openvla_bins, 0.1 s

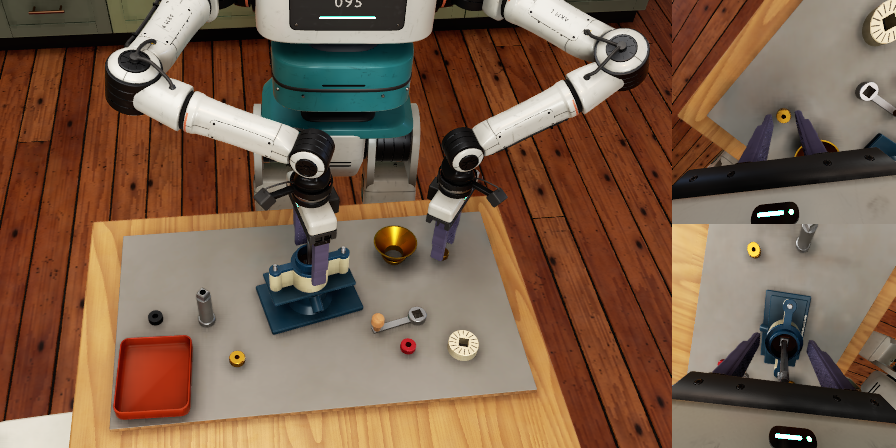R -47 61 1430, -4 66 75, -34 -72 61, 86. L 212 42 1577, -3 66 75, -50 64 -59, 41. Base. Camera 1254, 3 -66 -75

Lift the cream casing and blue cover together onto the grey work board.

128 130 131 128 128 128 172 128 125 124 128 128 128 81 128 128 128
